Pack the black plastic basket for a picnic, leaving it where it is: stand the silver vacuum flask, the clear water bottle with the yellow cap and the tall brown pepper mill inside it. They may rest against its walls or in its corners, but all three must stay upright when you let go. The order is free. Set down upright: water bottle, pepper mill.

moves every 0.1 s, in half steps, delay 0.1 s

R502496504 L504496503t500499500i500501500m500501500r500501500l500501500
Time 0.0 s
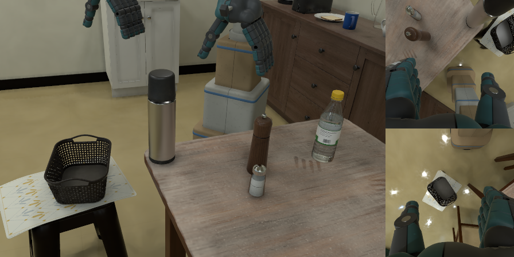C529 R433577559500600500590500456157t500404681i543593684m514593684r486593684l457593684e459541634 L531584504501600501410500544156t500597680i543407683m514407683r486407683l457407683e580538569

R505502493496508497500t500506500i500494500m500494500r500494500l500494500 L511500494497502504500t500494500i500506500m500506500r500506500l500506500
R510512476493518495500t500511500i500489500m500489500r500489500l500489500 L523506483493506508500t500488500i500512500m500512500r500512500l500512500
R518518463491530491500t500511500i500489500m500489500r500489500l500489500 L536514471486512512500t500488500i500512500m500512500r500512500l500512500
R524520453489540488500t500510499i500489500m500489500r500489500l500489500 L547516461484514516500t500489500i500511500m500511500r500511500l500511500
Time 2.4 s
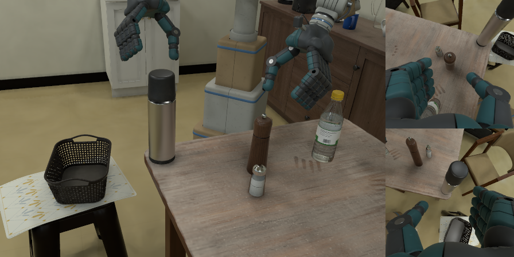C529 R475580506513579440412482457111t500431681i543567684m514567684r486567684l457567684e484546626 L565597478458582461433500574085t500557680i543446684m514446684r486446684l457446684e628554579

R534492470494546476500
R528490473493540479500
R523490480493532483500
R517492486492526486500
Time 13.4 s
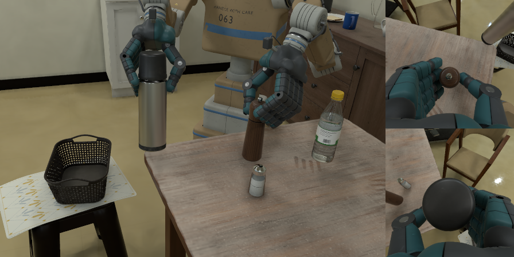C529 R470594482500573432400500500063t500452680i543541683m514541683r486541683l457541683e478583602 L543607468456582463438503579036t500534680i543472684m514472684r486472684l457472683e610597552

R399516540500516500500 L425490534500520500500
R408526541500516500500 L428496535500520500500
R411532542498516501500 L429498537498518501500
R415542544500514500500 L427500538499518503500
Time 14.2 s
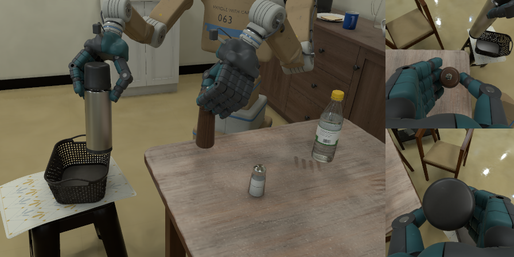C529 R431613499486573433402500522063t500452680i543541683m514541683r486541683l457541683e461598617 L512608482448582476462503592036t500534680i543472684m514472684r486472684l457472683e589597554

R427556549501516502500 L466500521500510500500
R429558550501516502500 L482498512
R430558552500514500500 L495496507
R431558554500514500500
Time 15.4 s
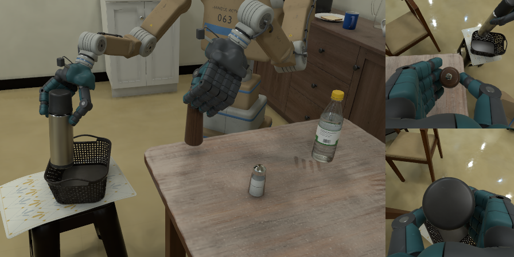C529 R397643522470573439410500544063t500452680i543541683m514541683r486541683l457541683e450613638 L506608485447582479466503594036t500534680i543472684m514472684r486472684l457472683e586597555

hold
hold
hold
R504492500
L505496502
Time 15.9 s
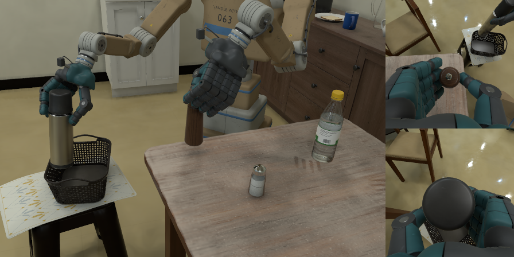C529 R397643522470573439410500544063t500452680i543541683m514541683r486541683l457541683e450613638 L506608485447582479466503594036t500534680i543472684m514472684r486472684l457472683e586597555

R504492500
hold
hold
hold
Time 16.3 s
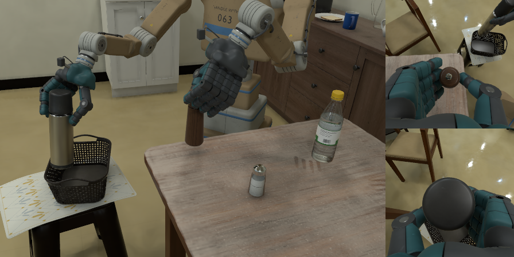C529 R397643522470573439410500544063t500452680i543541683m514541683r486541683l457541683e450613637 L507608485447582479466503594036t500534680i543472684m514472684r486472684l457472683e586597555

R502500504506500499500 L504506503
R503510505514498497500 L504518503
R506524506518496495500 L504526503499502503500
R507536505520496496500 L504524503
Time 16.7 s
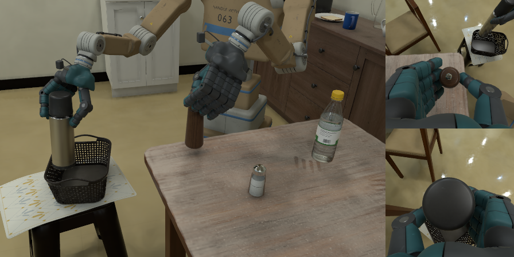C529 R397647522473579445410498543063t500452680i543541683m514541683r486541683l457541683e450610634 L507612485446582479467503594036t500534680i543472684m514472684r486472684l457472683e587599556

R506552503516494496500 L504520503
R504562500508494498500 L503514501
R502572504 L502512504
R505570504 L502506504
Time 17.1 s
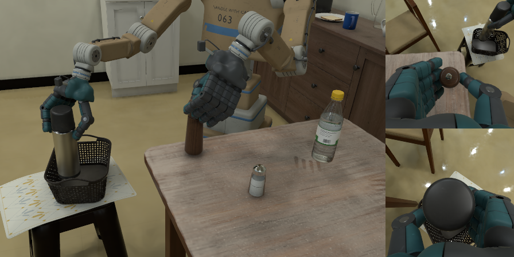C529 R397661522476584451408497539063t500452680i543541683m514541683r486541683l457541683e452607629 L507617485446581479467503594036t500534680i543472684m514472684r486472684l457472683e587602557

R504560507 L502502504
R506550506 L504500503
R506536506 L502500504
R507526508
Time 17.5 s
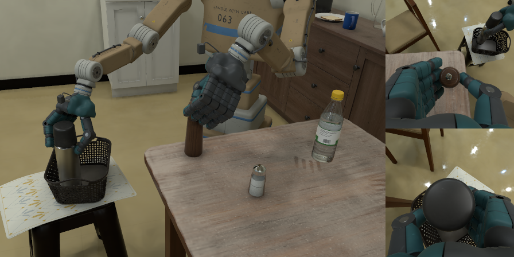C529 R397675522476584451408497539063t500452680i543541683m514541683r486541683l457541683e454607628 L507618485446581479467503594036t500534680i543472684m514472684r486472684l457472683e587603558

R506508506
hold
hold
hold
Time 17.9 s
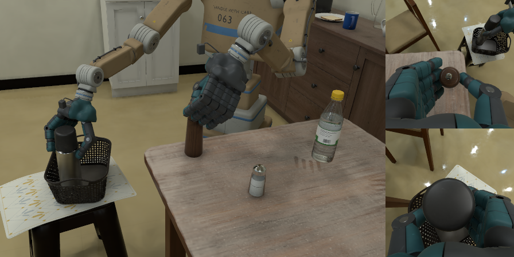C529 R397677522476584451408497539063t500452680i543541683m514541683r486541683l457541683e454607627 L507618485446581479467503594036t500534680i543472684m514472684r486472684l457472683e587603558

R504492507 L503498501
hold
R504494507
R504496507
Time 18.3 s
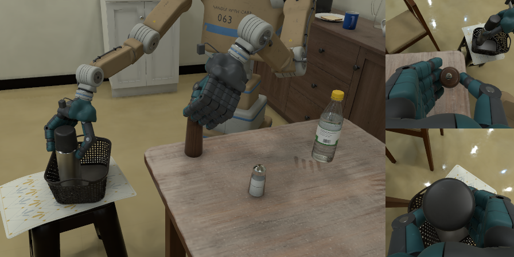C529 R397677522476584451408497539063t500452680i543541683m514541683r486541683l457541683e454607627 L507618485446581479467503594036t500534680i543472684m514472684r486472684l457472683e587603558

hold
R506494506500500500500
hold
R506494506
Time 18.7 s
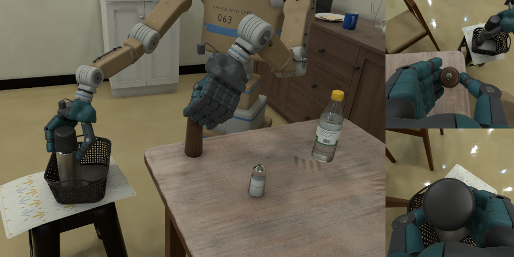C529 R397678522476584451408497539063t500452680i543541683m514541683r486541683l457541683e454606627 L507618485446581479467503594036t500534680i543472684m514472684r486472684l457472683e587603558

R506494506
R506494506
R506494506
R506494506
R506496506
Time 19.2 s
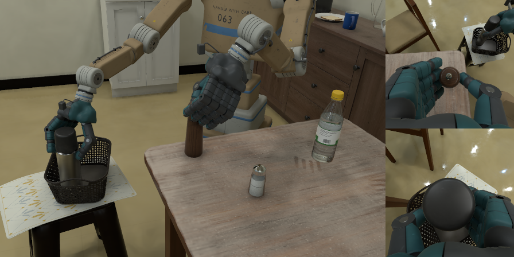C529 R397678522476584451408497539063t500452680i543541683m514541683r486541683l457541683e454606627 L507618485446581479467503594036t500534680i543472684m514472684r486472684l457472683e587603558

R506498506
R506492506 L504496503
Lt500475492m500512496
hold
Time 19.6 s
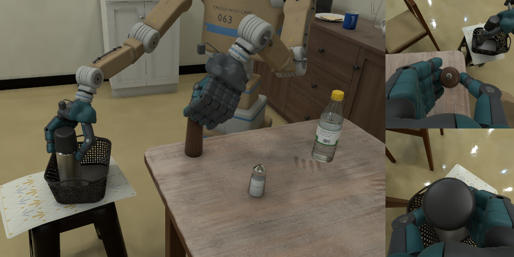C529 R397678522476584451408497539063t500452680i543541683m514541683r486541683l457541683e454606627 L507618485446581479467503594036t500534680i543472684m514472684r486472684l457472683e587603558

hold
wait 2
R506490506
R506488506
hold
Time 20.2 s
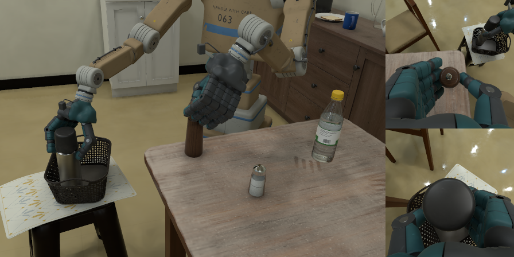C529 R397678522476584451408497539063t500452680i543541683m514541683r486541683l457541683e454606627 L507618485446581479467503594036t500534680i543472683m514472684r486472683l457472683e588603558

hold
hold
hold
hold
R503490505
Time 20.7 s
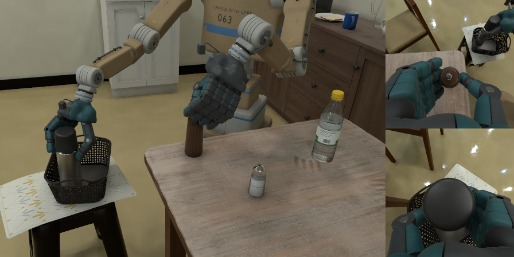C529 R397678522476584451408497539063t500452680i543541683m514541683r486541683l457541683e454606627 L507618485446581479467503594036t500534680i543472683m514472684r486472683l457472683e588603558

hold
hold
hold
Rt500519497i500491498m500490498r500490498l500491498 L501498502t500481495i500508498m500509498r500509498l500508498
R506492506t500506500i500497500m500497500r500497500l500497500 Lt500494498i500503499m500503499r500503499l500503499
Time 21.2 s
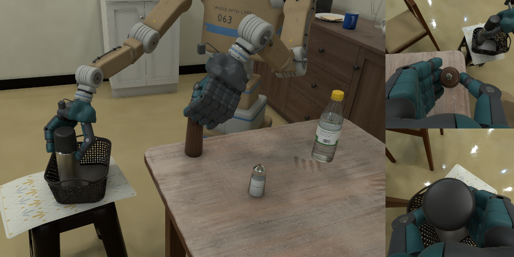C529 R397678522476584451408497539063t500452680i543541683m514541683r486541683l457541683e454606627 L507618485446581479467503594036t500534680i543472683m514472684r486472683l457472683e587603558

Rt500499500i500501500m500501500r500501500l500501500 Lt500501500i500499500m500499500r500499500l500499500
Rt500499500i500502500m500502500r500502500l500502500 Lt500501500i500499500m500499500r500499500l500499500
Rt500499500i500502500m500502500r500502500l500502500 Lt500501500i500498500m500498500r500498500l500498500
Rt500498500i500502500m500502500r500502500l500502500 Lt500502500i500497500m500497500r500497500l500498500
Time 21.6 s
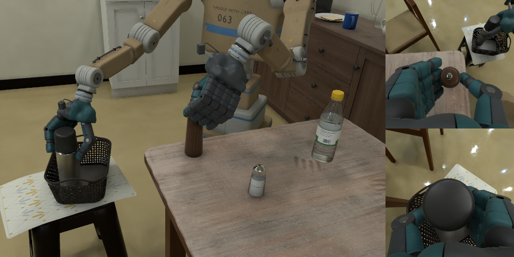C529 R397678522476584451408497539068t500450680i543543684m514543684r486543684l457543684e454606627 L507618485446581479467503594040t500536680i543470684m514470684r486470684l457470684e587603558

Rt500495500i500507500m500507500r500507500l500507500 Lt500505500i500493500m500492500r500493500l500493500
Rt500488500i500512500m500515500r500512500l500512500 Lt500513500i500488500m500486500r500488500l500488500
Rt500484500i500516500m500522499r500516500l500516500 Lt500518500i500484500m500483500r500484500l500484500
Ri500514500m500516500r500514500l500514500 Lt500513501m500487500
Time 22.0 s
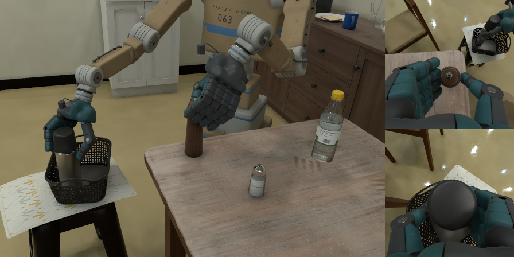C529 R397677522476584451408497539082t500444680i543552684m514552684r486552684l457552684e454606627 L507619485446581479467503594055t500542680i543461684m514461684r486461684l457461684e587603558

Rt500492500m500509500 Lt500507500m500493500
Rm500503500 Lt500502500
hold
hold
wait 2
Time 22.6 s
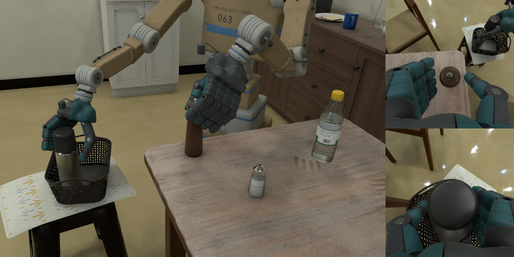C529 R397678522476584451408497539102t500434680i543563684m514563684r486563684l457563684e454606627 L507618485446581479467503594073t500552680i543452684m514452684r486452684l457452684e587603558

R506494506
R507496508
hold
R504494507
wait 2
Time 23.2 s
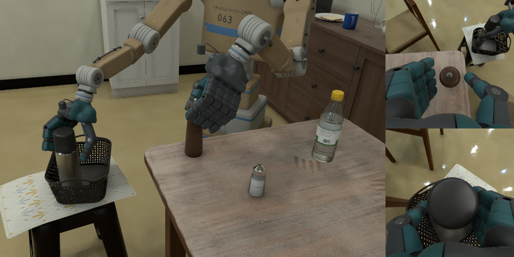C529 R397678522476584451408497539102t500434680i543563684m514563684r486563684l457563684e454606627 L507618485446581479467503594073t500552680i543452684m514452684r486452684l457452684e587603558

R506476506 L518478508t500505500i500494500m500494500r500494500l500494500
R506456506 L534458516t500511500i500489500m500489500r500489500l500489500
R508434510 L547438520t500514500i500486500m500486500r500486500l500486500
R510420518 L555432522
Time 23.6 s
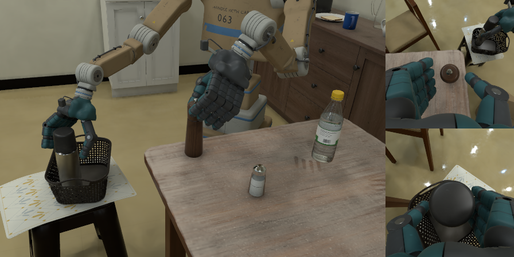C529 R397672523476584451408497539102t500434680i543563684m514563684r486563684l457563684e453609630 L511613486446581478467503594085t500556681i543445684m514445684r486445684l457445684e592602556

R512410526 L572432522500494500500
R517404532 L582440521503486501500
R528404530502496499500 L592450518503478501500
R543408524499492498500 L596460518503474501500
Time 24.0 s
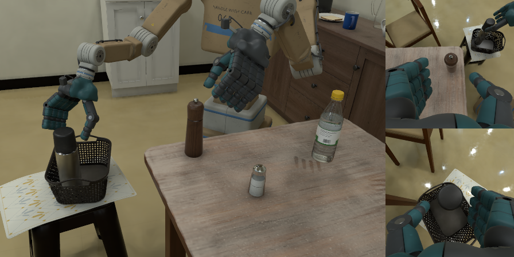C529 R400653529475583451408496539103t500434680i543563684m514563684r486563684l457563684e450613637 L526600491447581474460503591101t500565681i543438684m514438684r486438684l457438684e606600554

R560416510499486498500 L598468517504470503500
R572424497499482498500 L600472516505466502500
R580432484498478496500 L600476516504464500500
R585440476496474497500 L595480516503466501500
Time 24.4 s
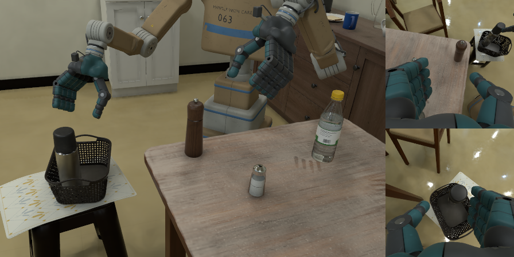C529 R413636530481583447405497530103t500434680i543563684m514563684r486563684l457563684e451614637 L547594494454581464439500579102t500565680i543438684m514438684r486438684l457438684e626598554

R587444471496474497500 L591482516503466501500
R588448470495472496500 L589484517503464501500
R588452470495472496500 L588484518502464499500
R588454470496472497500 L586484519502464499500
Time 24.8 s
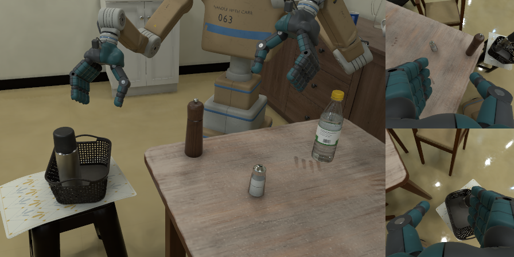C529 R432626524493582442401499511103t500434680i543563684m514563684r486563684l457563684e456613631 L567591497464581454420499560102t500565680i543438684m514438684r486438684l457438684e646591558

R587454468495472498500 L583484518502466499500
R588456470494474497500 L581488519502466499500
R588458470495474496500 L580488520502464499500
R589456472494472497500 L577488519502464499500
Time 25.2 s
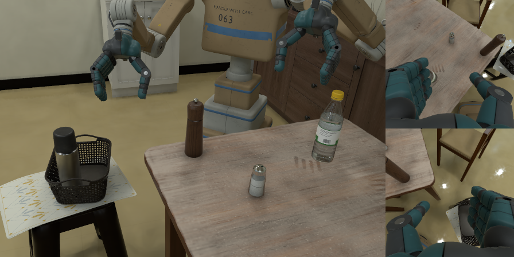C529 R452616517506579439400500491103t500434680i543563684m514563684r486563684l457563684e463610624 L585589501477581446407499537102t500565680i543438684m514438684r486438684l457438684e664579565

R588458472494472497500 L570488519501470497500
R588458472495474498500 L561490516501474497500
R590458473495474498500 L549490514502478499500
R589458476494474497500 L538492511502482499500
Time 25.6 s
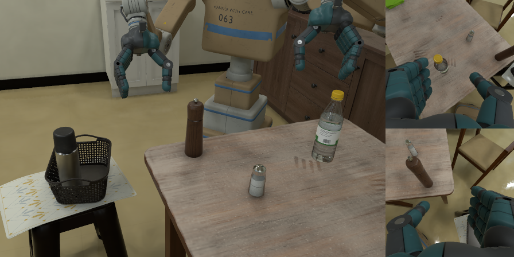C529 R474607510521577439405501468103t500434680i543563684m514563684r486563684l457563684e470605616 L600587504492582443401499513102t500565680i543438684m514438684r486438684l457438684e675565573

R580462479494476497500 L521494509
R570466482495478498500 L507496508499498498500
R557472487495482498500
R542478493495488498500
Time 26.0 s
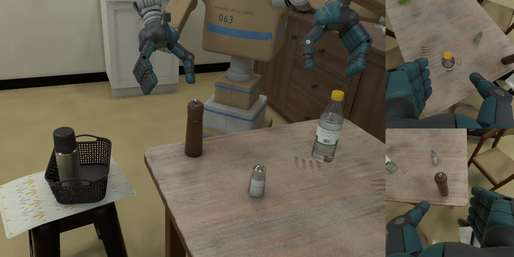C529 R489601506530574441411500454103t500434680i543563684m514563684r486563684l457563684e476601611 L602587505495582443400500509102t500565680i543438684m514438684r486438684l457438684e676562574

R522488499497494499500
R508492502
hold
hold
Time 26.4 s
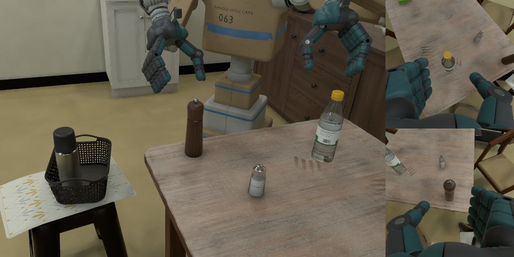C529 R493599505533573441413500451103t500434680i543563684m514563684r486563684l457563684e477600610 L602587505495582443400500510102t500565680i543438684m514438684r486438684l457438684e676562574

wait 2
R497496504 L502496504
R496496505
hold
R497498504
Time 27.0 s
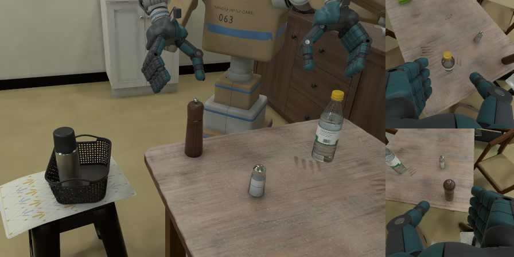C529 R493599505533573441413500451103t500434680i543563684m514563684r486563684l457563684e477600610 L602587505495582443400500510102t500565680i543438684m514438684r486438684l457438684e676563574

hold
hold
R510514485498500501500t500506500i500495500m500495500r500495500l500495500 L504520486t500495500i500504500m500504500r500504500l500504500
R525534466497500504500t500512500i500489500m500489500r500489500l500489500 L506546469
R534552449t500512500i500489500m500489500r500489500l500489500 L506570458i500504500m500504500r500504500l500504500
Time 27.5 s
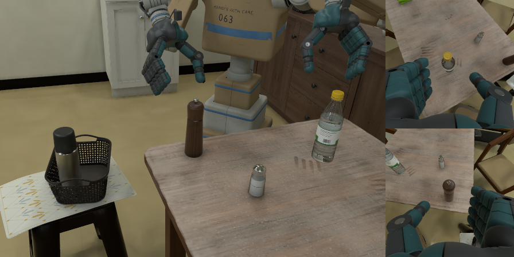C529 R495603501532573440413499451095t500438680i543559684m514559684r486559684l457559684e480600610 L603592501495582443400500510097t500563680i543440684m514440684r486440684l457440684e674569573

R534556442497500504500t500503500i500499500m500499500r500499500l500499500 L505578454499500498500i500501500m500501500r500501500l500501500
R531554449t500512500i500496500m500496500r500496500l500496500 L498582455t500489500i500504500m500504500r500504500l500504500
R525544459t500504500i500496500m500496500r500496500l500496500 L497580458t500498500i500501500m500501500r500501500l500501500
R519532469t500509500i500496500m500496500r500496500l500496500 L499570464t500491500i500504500m500504500r500504500l500504500
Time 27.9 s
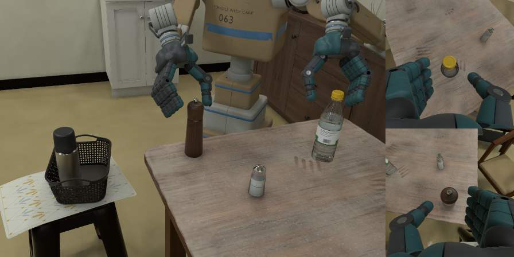C529 R502615489532574440413497450079t500447680i543552684m514552684r486552684l457552684e486597606 L603610490495582443401501510088t500557681i543443684m514443684r486443684l457443684e667590572

R515522478t500501500 L497560470t500503500i500500499m500500499r500500499l500500499
R509510491t500499500i500499500m500499500r500499500l500499500 L498548476
Rt500498500 L498534483t500505500i500499500m500499500r500499500l500499500
R499496503 L499516494497500499500
